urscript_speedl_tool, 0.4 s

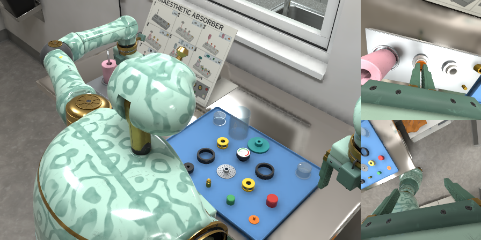R 310 632 491, 0 100 0, 55 0 -84, 110. L -184 903 1265, 0 100 0, 70 0 -71, 6. Base. Camera 993, 0 66 75, 100 0 0

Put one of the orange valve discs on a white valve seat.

speedl(in_tool([0.000, 0.000, 0.000, 0.00, 0.00, 0.00]), a=5) # right
rq_move(0) # right
speedl(in_tool([0.001, 0.001, 0.017, 0.00, 0.00, 0.00]), a=5) # left
rq_move(254) # left
set_base([0.000, 0.000, 0.000])
